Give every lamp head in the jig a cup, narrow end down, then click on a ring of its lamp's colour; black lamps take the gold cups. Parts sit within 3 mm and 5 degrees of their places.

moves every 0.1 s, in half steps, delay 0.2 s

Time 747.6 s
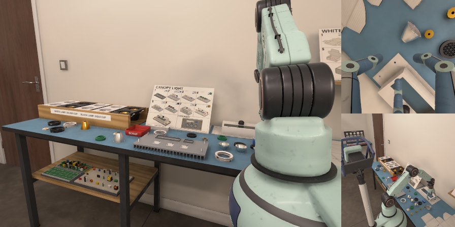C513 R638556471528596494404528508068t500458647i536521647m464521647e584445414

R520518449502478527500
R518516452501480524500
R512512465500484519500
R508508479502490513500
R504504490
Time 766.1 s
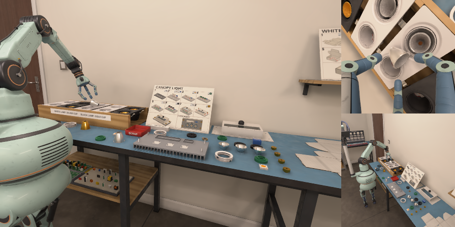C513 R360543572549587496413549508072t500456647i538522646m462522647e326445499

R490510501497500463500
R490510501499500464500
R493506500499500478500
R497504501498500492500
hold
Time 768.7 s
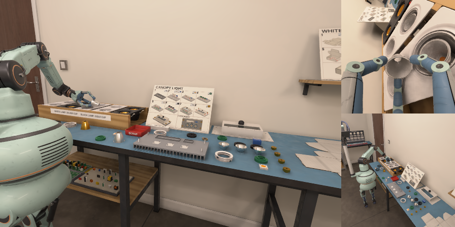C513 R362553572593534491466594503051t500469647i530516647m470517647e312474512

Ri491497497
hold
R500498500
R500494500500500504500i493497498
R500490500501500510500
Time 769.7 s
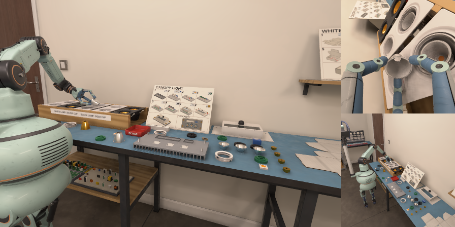C513 R363550571588548492453588504049t500469646i529516646m471516646e315465509

R511484497502500539500
R509484496502500539500
R509488496504500540500
R511492497504500540500
R514496497503500537500
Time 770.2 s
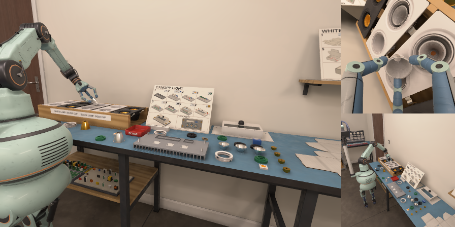C513 R365547571565576494425566506049t500469646i529516646m471516646e323450502

R515498498503500537500
R515500498504500540500
R515500498504500540500i494496498
R515502498504500540500
R514502497503500537500
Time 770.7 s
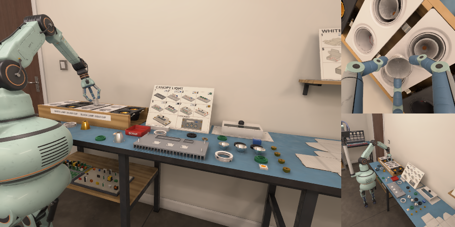C513 R368546570534594497406534508049t500469646i529516646m471516646e334443497

R514502497503500533500
R510502499501500524500
R506500499502500515500i493497498
R500500500502500508500
R500500500
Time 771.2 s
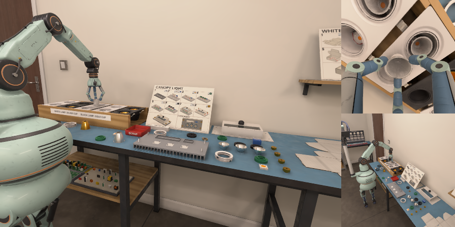C513 R371547570504600500400504509049t500469646i529515646m471516646e344443497

hold
hold
R500502500
R500504500
R500506500497500501500
R500506500t500503499i495498499m505498499
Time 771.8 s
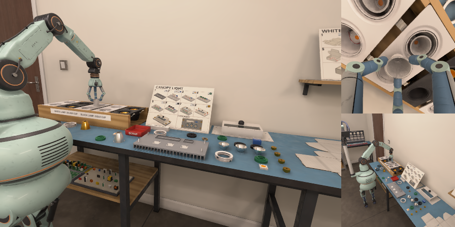C513 R371547570500600501400500509049t500469646i529515646m471516646e346443496

R500504500500500500500t500501500i498499500m502499500
Rt500499500i501501500m499501500
Rt500497500i503502500m497502500
R500500500t500495500i504502500m496502500
hold
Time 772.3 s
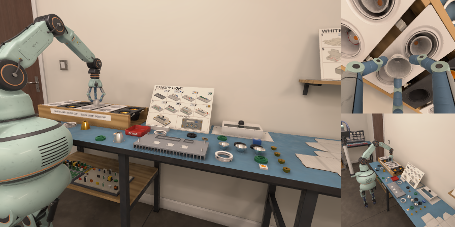C513 R371548570500600500400500509050t500468646i530516646m470516647e346443497

Rt500497500i501501500
Rt500498500i500501500m500501500
Ri500501500m500501500
R500496500t500499500i500501500
R498494499
R497492501
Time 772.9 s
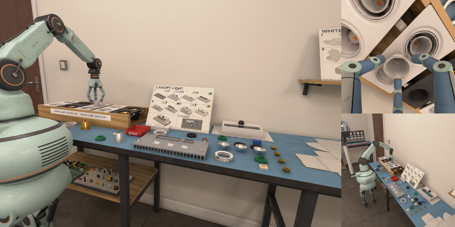C513 R371548570500600500400500509060t500462646i533518646m467518647e346443497

R497492501
hold
hold
Rt500505500i495497500m505497500
Rt500512500i490494500m511494500
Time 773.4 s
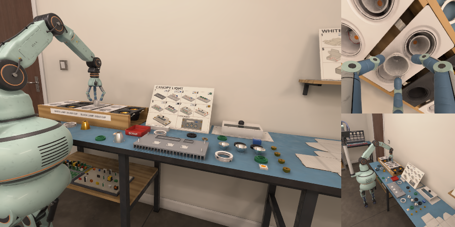C513 R370546570500600500400500509060t500462646i533519646m467519647e345443496

Rt500512500i490494500m511494500
Rt500500499i498499499m502499499
Rt500504498i493496497m507496497
Rt500507498i490495497m510495497
hold
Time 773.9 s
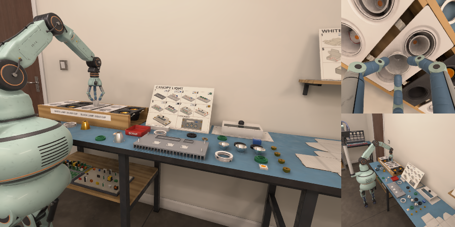C513 R370546570500600500400500509043t500471646i526514646m475514646e345442496

hold
Rm509495497
hold
hold
R509498501500502500500
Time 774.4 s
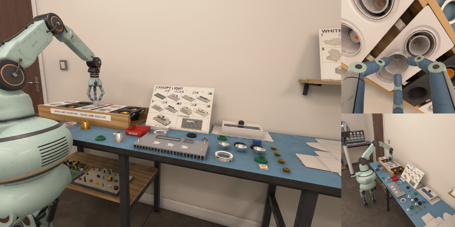C513 R370546570500600500400500509040t500472646i525514647m476514647e345442496

R520494503500508500500
R545488507500516500500
R569488510500524500500
R589490513500532500500
R598494513498536499500
R598500513498534499500
